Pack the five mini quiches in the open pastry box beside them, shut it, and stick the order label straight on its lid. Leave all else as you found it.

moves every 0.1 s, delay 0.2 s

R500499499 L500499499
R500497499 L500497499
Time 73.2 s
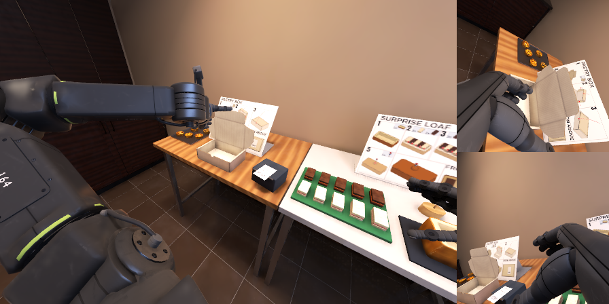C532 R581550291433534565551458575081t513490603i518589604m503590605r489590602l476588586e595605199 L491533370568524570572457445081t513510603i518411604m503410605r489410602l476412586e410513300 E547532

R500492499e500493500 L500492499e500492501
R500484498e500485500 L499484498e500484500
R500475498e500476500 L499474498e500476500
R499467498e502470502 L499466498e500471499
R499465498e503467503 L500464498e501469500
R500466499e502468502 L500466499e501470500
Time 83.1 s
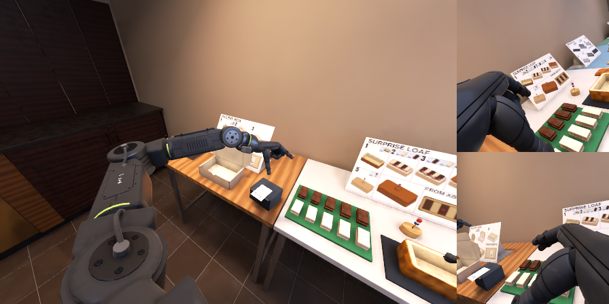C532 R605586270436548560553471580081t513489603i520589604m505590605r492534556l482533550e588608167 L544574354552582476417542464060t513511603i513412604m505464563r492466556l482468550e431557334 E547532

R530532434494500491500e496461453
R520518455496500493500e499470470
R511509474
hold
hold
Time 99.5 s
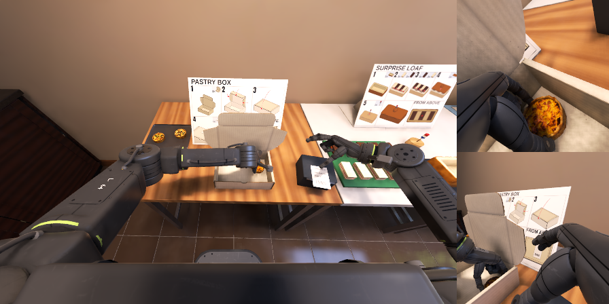C553 R574599328422562496475474593081t513489603i520589604m505590605r492534556l482533550e618584235 L530636339513599495464500407034t513494604i513433605m505462553r492465547l482465543e442580303 E500553

Lt500491500i501509499r500499500
Lt500497500i500503500
Lt500501500i500499500r500501500
Lt500501500i500499500r500501500
Lt500502500i500498500
Lt500502500i500498500
Lt500505500i500493500m500500501r500500501l500500501
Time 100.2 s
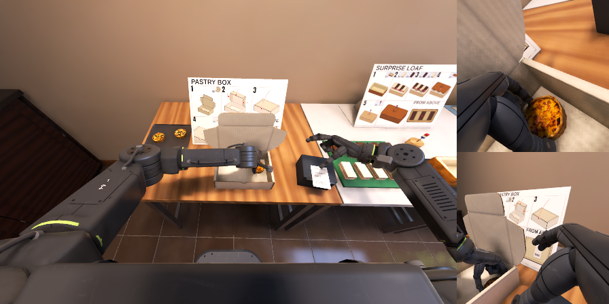C553 R574599328422562496475474593081t513489603i520589604m505590605r492534556l482533550e618584235 L530636339513599495464500407037t512496604i512431605m505462553r492465547l482465543e442580303 E500553

Lt500507500i500490500m500501505l501502502
Lt500505500m500500505r500501505l500502504
Lt500501500m500500505l500501503
L499497499m500500505
L499486499l501500501
L498471498t500499500r499500503l501500503
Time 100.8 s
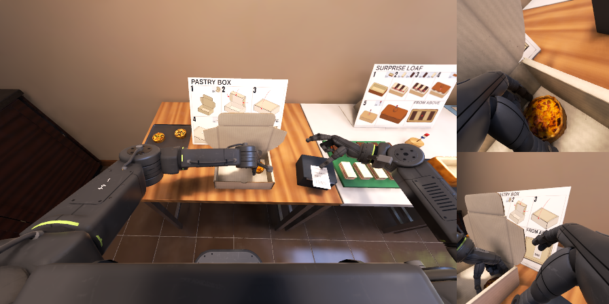C553 R574599328422562496475474593081t513489603i520589604m505590605r492534556l482533550e618584235 L530636339513599495464500407049t512503604i512421605m505463558r492466551l482467546e442580303 E500553

L493454493m500500501r500500502
L484444488r500500502e479475509
L464451485500502500500r500500501l500500501e459476504
L443464485500503500500e441479496
L425480486500504500500e427483486
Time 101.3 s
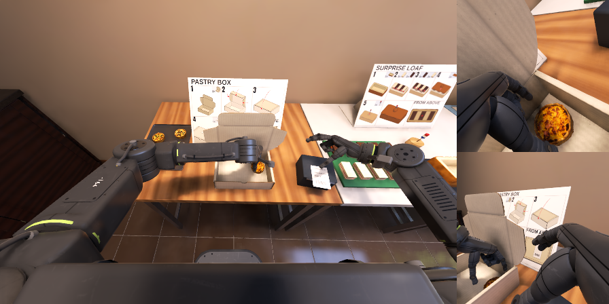C553 R574599328422562496475474593081t513489603i520589604m505590605r492534556l482533550e618584235 L529627338513599495465500406047t512501604i512420605m505463562r492466554l482467549e439576305 E500553

L415490488499504500500
L411496490499504500500
L410499494499505500500
L410501499499505501500e425480454
L410503506500506501500e432476451
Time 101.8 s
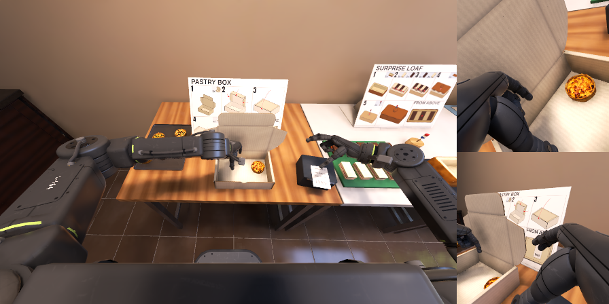C553 R574599328422562496475474593081t513489603i520589604m505590605r492534556l482533550e618584235 L503616333513599495461501408047t512501604i512420605m505463562r492466555l482467550e413569300 E500553

L410504513500506501500
L411505520500507500500
L413506526499507500500
L414507530500507500500
L415506532500506500500
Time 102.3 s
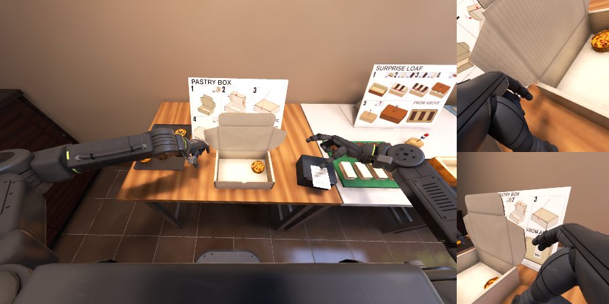C553 R574599328422562496475474593081t513489603i520589604m505590605r492534556l482533550e618584235 L474617335512599494455500411047t512501604i512420605m505463562r492466555l482467550e388562282 E500553

L416506533501506500500
L418506531501506500500
L423506530501506500500
L437505524501506500500
L453503518
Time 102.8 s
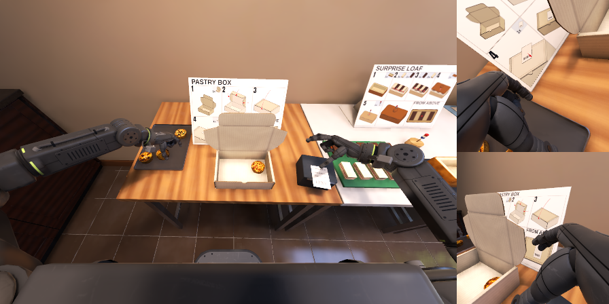C553 R574599328422562496475474593081t513489603i520589604m505590605r492534556l482533550e618584235 L439620347512599492446499416047t512501604i512420605m505463562r492466555l482467550e380557272 E500553

L472502510501503500500
hold
hold
L498499500
hold
